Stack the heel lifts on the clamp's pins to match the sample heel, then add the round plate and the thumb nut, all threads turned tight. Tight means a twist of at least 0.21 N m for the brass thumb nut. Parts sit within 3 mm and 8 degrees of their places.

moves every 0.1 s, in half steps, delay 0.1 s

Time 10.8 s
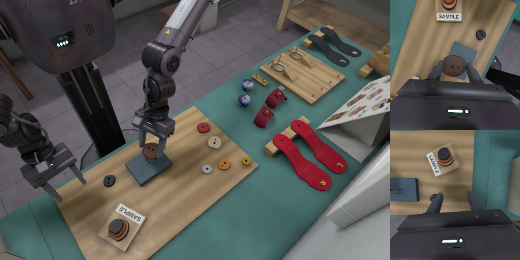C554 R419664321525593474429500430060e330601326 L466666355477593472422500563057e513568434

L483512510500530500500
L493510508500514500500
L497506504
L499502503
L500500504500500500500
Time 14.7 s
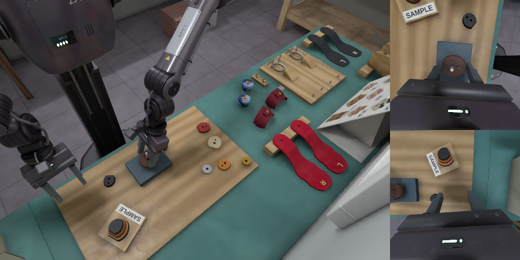C554 R419664321525593474429500430060e330601326 L462683356472593477436500577057e512576427

L502510504
L502510504
L500510504
L499510503
L499510503
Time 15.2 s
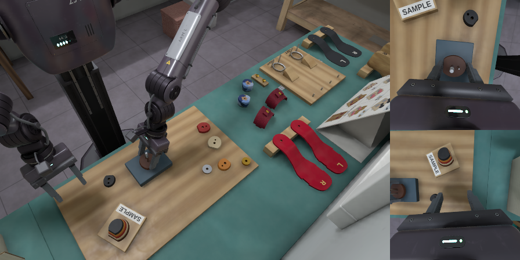C554 R419664321525593474429500430060e330601326 L462686356472593477436500577057e512578426

L501508502
L501504502
hold
hold
L500500504500500500512
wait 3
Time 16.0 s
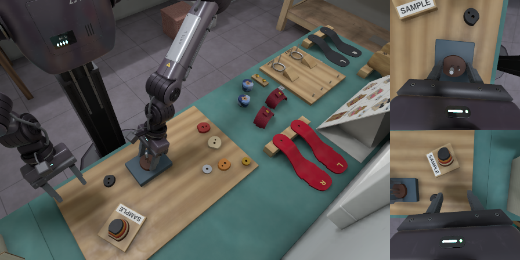C554 R419664320525593474429500430060e330601326 L462687356472593477436501577057e512579426

hold
hold
L501496502
L501490502
L504482503
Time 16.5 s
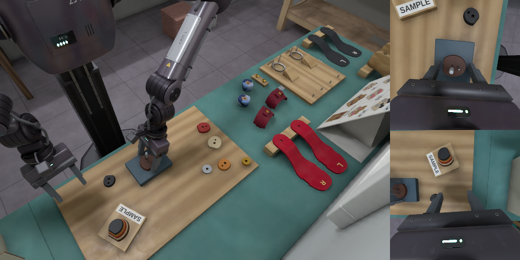C554 R419664321525593474429500430060e330601326 L462687356472593477436500577069e512579426

L509472505500498500500
L526472514500490500497
L554484526500482500500
L585494535500476500500
L612500545502468499500e535512583
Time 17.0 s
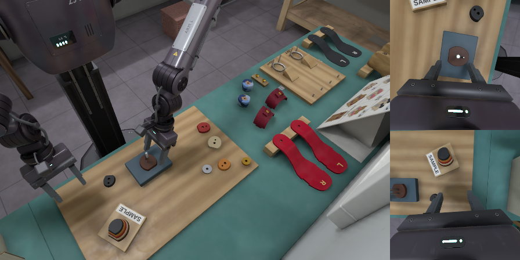C554 R418664320525593474429500430060e330601326 L473682360476593474427500569066e517576437

L626504552502464499500e533526595
L632508555502464499500e527530600
L632508555502464499500e516520585
L626506552502464499500e509520575
L604506544502468499500e504520556
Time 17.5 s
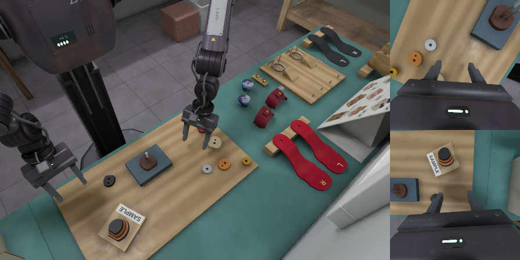C554 R419664321525593474429500430060e330601326 L509684374486594468408500540066e523582462

L575506533502476499500e502516537
L547502520500484500500
L522502510500492500500
hold
hold
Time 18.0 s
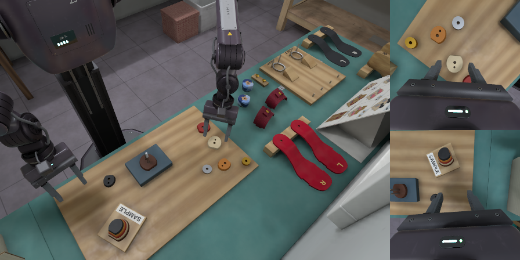C554 R419664321525593474429500430060e330601326 L521685379490594468404499528066e523584468

hold
hold
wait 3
L496496500
hold
hold
